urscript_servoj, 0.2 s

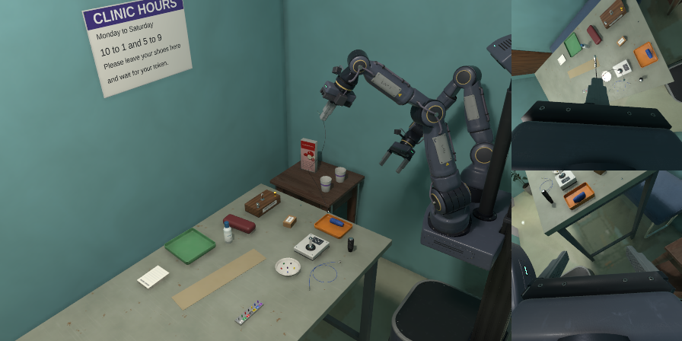R joints -10 27 -15 123 67 38 57, 419 -65 953, 22 72 -65, 89 -42 -16, 110. L joints -37 26 -92 35 22 98 103, 469 433 1380, 42 24 -87, -54 -71 -46, 0. Torso joints 519. Base. Camera -304 1628 1994, 59 -63 -50, -75 -66 -7
servoj([-0.1781, 0.4648, -0.2648, 2.1519, 1.1671, 0.6639, 0.9929]) # right
rq_move(0) # right
servoj([-0.6392, 0.4535, -1.6029, 0.6179, 0.3811, 1.7148, 1.7966]) # left
rq_move(255) # left
set_torso([0.519])
set_base([0.000, 0.000, 0.0000])

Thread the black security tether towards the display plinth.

set_base([0.003, -0.003, 0.0013])
